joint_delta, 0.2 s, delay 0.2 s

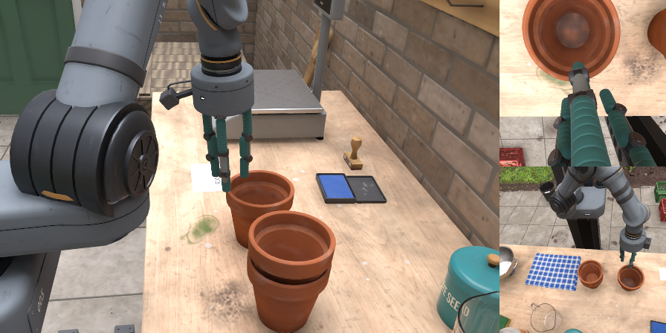R joints -4 -60 31 110 -17 41 15, 398 335 161, 9 3 -100, 69 -72 4, 45. Torso joints 891. Camera 286 -400 610, 17 85 -50, 98 -17 5

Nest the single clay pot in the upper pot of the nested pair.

R507490558508507423539500
